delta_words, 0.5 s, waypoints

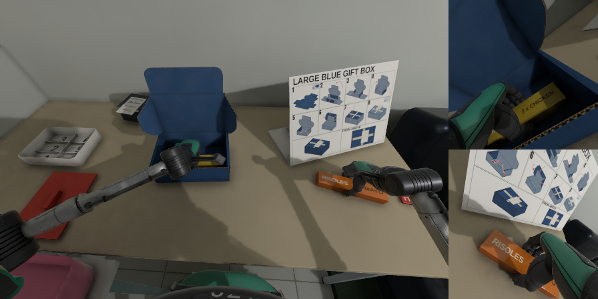R 398 517 286, -1 100 -1, 31 1 95, 43, tips 15 17 124, 21 74 125, 4 74 126, -12 74 122, -28 73 109. L -102 509 381, 0 99 16, 4 16 -99, 43, tips 14 -17 125, 21 -75 125, 4 -75 125, -12 -76 121, -27 -71 109. Base. Head 3 45. Camera 1333, 0 76 65, 100 1 0

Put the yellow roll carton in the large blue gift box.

R left 1 up 22 close 15t500520496i501491498m500495499r500498500l501498500 L up 24 away 2 tipaway 0 open 7t500504500i500496500m500496500r500497500l500496500
